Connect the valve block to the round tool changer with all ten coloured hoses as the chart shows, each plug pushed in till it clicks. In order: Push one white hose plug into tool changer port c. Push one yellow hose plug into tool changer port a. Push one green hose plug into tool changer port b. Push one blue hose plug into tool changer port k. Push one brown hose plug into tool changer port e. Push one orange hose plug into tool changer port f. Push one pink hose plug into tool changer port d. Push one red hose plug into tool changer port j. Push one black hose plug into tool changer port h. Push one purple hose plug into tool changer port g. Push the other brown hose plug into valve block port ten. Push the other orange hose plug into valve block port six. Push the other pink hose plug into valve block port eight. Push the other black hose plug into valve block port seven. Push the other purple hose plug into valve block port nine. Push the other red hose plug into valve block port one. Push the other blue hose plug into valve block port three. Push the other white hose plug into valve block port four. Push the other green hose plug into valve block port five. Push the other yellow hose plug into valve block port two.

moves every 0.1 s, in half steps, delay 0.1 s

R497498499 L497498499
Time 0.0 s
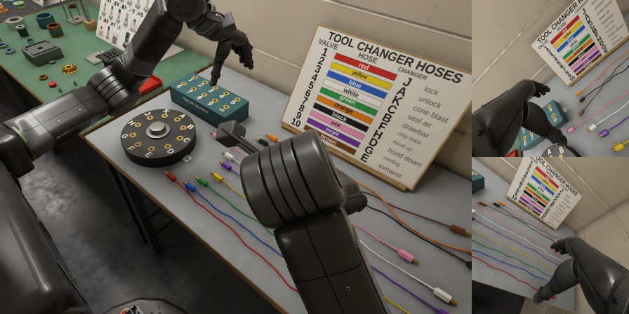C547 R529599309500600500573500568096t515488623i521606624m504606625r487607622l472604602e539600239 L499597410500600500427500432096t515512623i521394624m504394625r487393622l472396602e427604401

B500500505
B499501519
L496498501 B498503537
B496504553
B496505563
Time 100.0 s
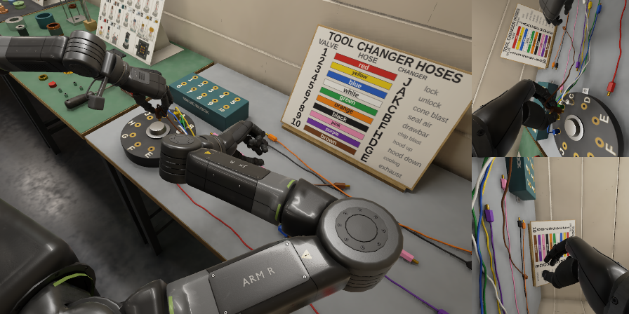C547 R517624363570572502520477595015t515532624i524561626m506562625r490540567l479539560e540590291 L444624401498594534400501491007t514465624i524442626m506444625r490457556l478458551e346585399

R528502521508520536500 L461558468496506501500
R521506548506520536500 L482568481
R513512570505518535500 L493564492t502488497i498508498m499505498
R509512587508518536500 L497548497
R506514597508518536500 L499526498
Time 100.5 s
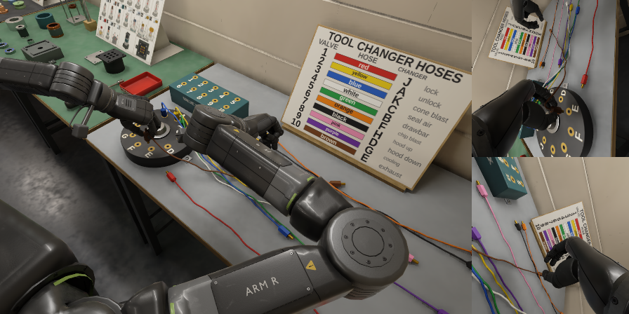C547 R521627378545589497542482589015t515532624i524561626m506562625r490540567l479539560e539592294 L440639398498595532400500493007t514466624i524442626m506444625r490457556l478458551e340592398

R505512599508518536500 L499510496t502487496m500506497
R505514599508518536500e471512563
R507518598508518536500e469512562
R508528596507518534500e463518564
R507542594507518534500e461530563
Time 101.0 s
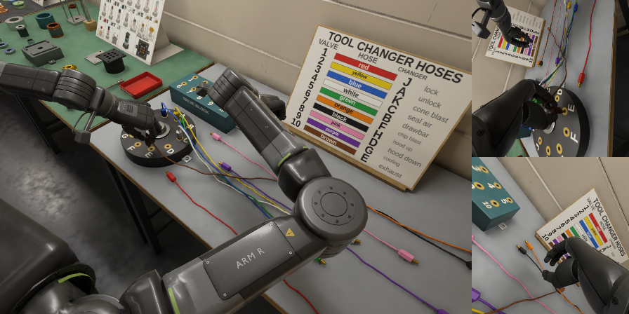C547 R521632400518598497558492581015t515532624i524561626m506562625r490540567l479539560e531596310 L440639397498595532400500493007t514466625i524442626m506445625r490457556l478458551e340593399

R506556579507516529500e464536551
R505568561507514523500e472540537
R503562535506508515500
R501546513
R501524502
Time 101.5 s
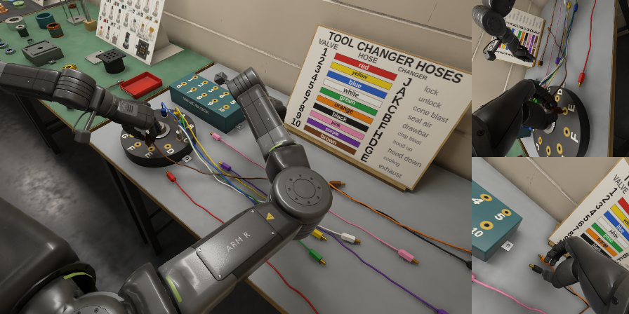C547 R522646414499600500566501575015t515532624i524561626m506562625r490540567l479539560e525604318 L440639398498595532400500493007t514466625i524442626m506445625r490457556l478458551e340593399

R499510498
hold
L500498500
hold
hold
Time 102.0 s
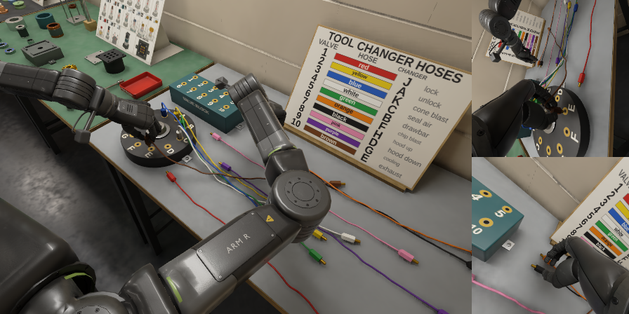C547 R522648414500600500566500575015t515532624i524561626m506562625r490540567l479539560e525605318 L440639398498595532400500493007t514466625i524442626m506445625r490457556l478458551e340593399

hold
L501498497
R501496497
L501498497
L501498497
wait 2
L497500499499500498500
L496502500496500495500
L494506502494500491500
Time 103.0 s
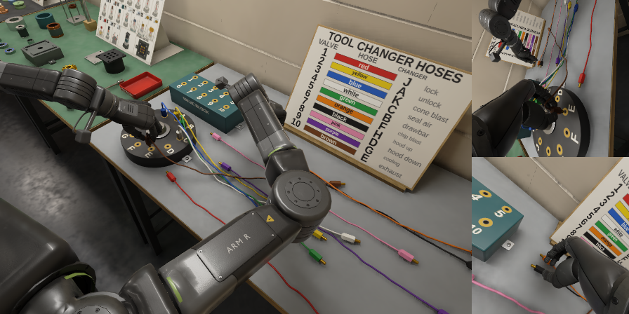C547 R522648414500600500566500575015t515532624i524561626m506562625r490540567l479539560e526604318 L440640398500595530400502493007t514466625i524442626m506445625r490457556l478458551e340593398

L495508504493500492500
L497508503495500493500
L501506502
L503508501499500498500
L502508499
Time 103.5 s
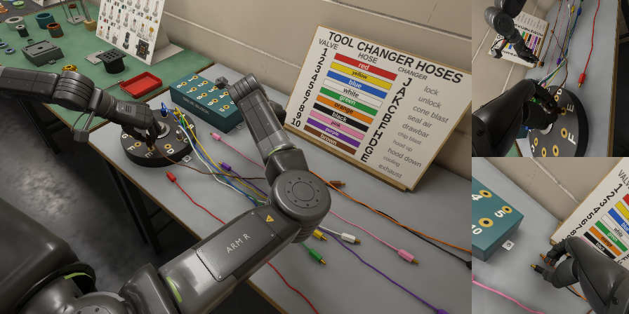C547 R522648414500600500566500575015t515532624i524561626m506562625r490540567l479539560e526604318 L440642399504596527400506493007t514466625i524442626m506445625r490457556l478458551e337596398

L500508500
L499508498
hold
L499504496t502484495i498510497m500507497
Lt503483494i498510496
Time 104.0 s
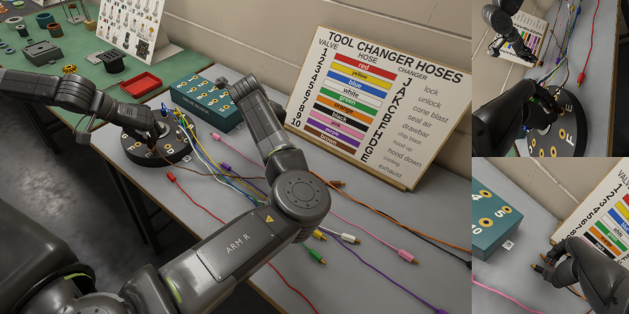C547 R522648414500600500566500575015t515532624i524561626m506562625r490540567l479539560e525604318 L440644399504596527400506493007t514465624i524443626m506445625r490457556l478458551e337597398

Lt503481494i498511496m499508497
Lm499508496
R499502498 L499502498
R501510497 L499506498m500508496
R501522497500498500500 L499512498e500500500
